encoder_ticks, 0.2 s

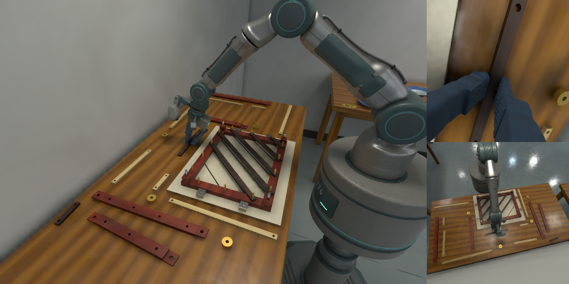R joints 25 49 90 2 24 86, 644 -287 12, 25 -11 -96, 89 -37 28, 14. Torso joints 202. Base. Camera 577 563 576, -4 -83 -56, -100 4 2
2337,2609,3076,2068,2323,3026,14,202,0,0,2048

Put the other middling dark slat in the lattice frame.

2336,2604,3076,2067,2328,3027,9,202,0,0,2048
